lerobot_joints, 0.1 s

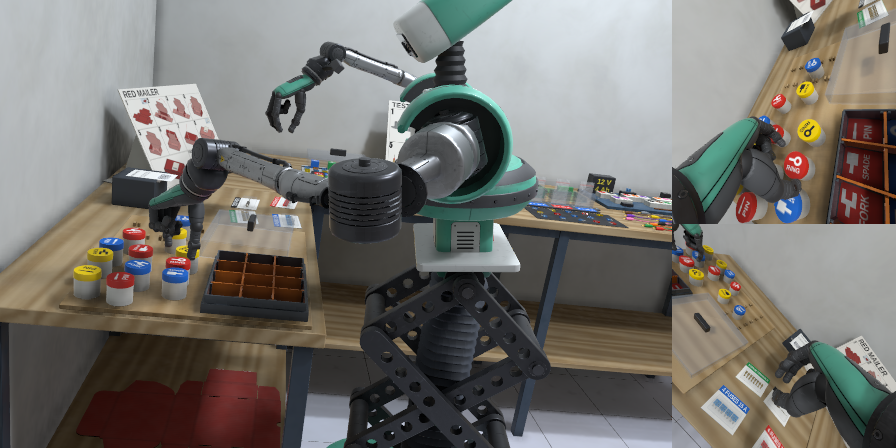R joints 83 101 -57 125 101 -65 2, 417 -341 1044, 1 0 -100, 91 41 1, 16, tips 15 31 124, 24 62 125, 6 62 125, -10 40 66, -22 39 59. L joints 75 68 -74 115 74 -52 10, 507 193 884, 0 -1 -100, -80 60 -1, 36, tips 15 -12 125, 15 -82 125, 6 -44 75, -10 -40 66, -22 -39 60. Torso joints 221. Camera 169 1317 1298, 5 -96 -28, -99 -9 13
{"right_j1.pos": 83.2, "right_j2.pos": 101.3, "right_j3.pos": -57.3, "right_j4.pos": 125.2, "right_j5.pos": 101.3, "right_j6.pos": -64.8, "right_j7.pos": 1.8, "right_grip.pos": 17, "right_thumb_x.pos": 14.6, "right_thumb_y.pos": 31.2, "right_thumb_z.pos": 124.2, "right_index_x.pos": 23.7, "right_index_y.pos": 62.3, "right_index_z.pos": 125.4, "right_middle_x.pos": 6.4, "right_middle_y.pos": 62.3, "right_middle_z.pos": 125.2, "right_ring_x.pos": -10.0, "right_ring_y.pos": 40.1, "right_ring_z.pos": 66.1, "right_little_x.pos": -21.6, "right_little_y.pos": 38.8, "right_little_z.pos": 59.5, "left_j1.pos": 75.5, "left_j2.pos": 68.3, "left_j3.pos": -73.7, "left_j4.pos": 114.6, "left_j5.pos": 73.9, "left_j6.pos": -51.5, "left_j7.pos": 10.3, "left_grip.pos": 37, "left_thumb_x.pos": 15.3, "left_thumb_y.pos": -11.6, "left_thumb_z.pos": 124.6, "left_index_x.pos": 15.3, "left_index_y.pos": -81.6, "left_index_z.pos": 125.3, "left_middle_x.pos": 6.3, "left_middle_y.pos": -43.5, "left_middle_z.pos": 74.7, "left_ring_x.pos": -10.0, "left_ring_y.pos": -40.0, "left_ring_z.pos": 66.4, "left_little_x.pos": -21.7, "left_little_y.pos": -39.1, "left_little_z.pos": 60.0, "t1.pos": 220.8}

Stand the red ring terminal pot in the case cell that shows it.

{"right_j1.pos": 83.2, "right_j2.pos": 101.3, "right_j3.pos": -57.3, "right_j4.pos": 125.2, "right_j5.pos": 101.3, "right_j6.pos": -64.8, "right_j7.pos": 1.8, "right_grip.pos": 17, "right_thumb_x.pos": 14.7, "right_thumb_y.pos": 31.8, "right_thumb_z.pos": 124.3, "right_index_x.pos": 23.7, "right_index_y.pos": 61.7, "right_index_z.pos": 125.4, "right_middle_x.pos": 6.4, "right_middle_y.pos": 61.5, "right_middle_z.pos": 125.2, "right_ring_x.pos": -10.1, "right_ring_y.pos": 40.2, "right_ring_z.pos": 66.3, "right_little_x.pos": -21.4, "right_little_y.pos": 38.8, "right_little_z.pos": 59.5, "left_j1.pos": 73.8, "left_j2.pos": 68.0, "left_j3.pos": -74.5, "left_j4.pos": 114.0, "left_j5.pos": 72.3, "left_j6.pos": -49.6, "left_j7.pos": 10.4, "left_grip.pos": 38, "left_thumb_x.pos": 15.3, "left_thumb_y.pos": -11.5, "left_thumb_z.pos": 124.5, "left_index_x.pos": 15.3, "left_index_y.pos": -81.8, "left_index_z.pos": 125.3, "left_middle_x.pos": 7.1, "left_middle_y.pos": -43.5, "left_middle_z.pos": 74.2, "left_ring_x.pos": -10.8, "left_ring_y.pos": -40.1, "left_ring_z.pos": 65.9, "left_little_x.pos": -21.4, "left_little_y.pos": -38.4, "left_little_z.pos": 59.6, "t1.pos": 220.8}
